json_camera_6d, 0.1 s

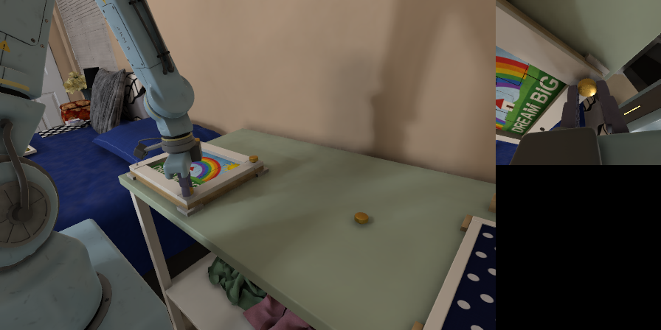R -135 44 617, 10 90 42, 6 42 -91, 23. Base. Camera 341, -10 -90 -42
{"arm": {"position": [-0.135, 0.044, 0.617], "rotation": [0.993, -0.116, 0.015, 0.062, 0.416, -0.907], "gripper": 0.023}, "base": [0.000, 0.000, 0.000]}

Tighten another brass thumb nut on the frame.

{"arm": {"position": [-0.133, 0.043, 0.618], "rotation": [0.990, -0.045, -0.135, -0.102, 0.429, -0.898], "gripper": 0.000}, "base": [0.000, 0.000, 0.000]}
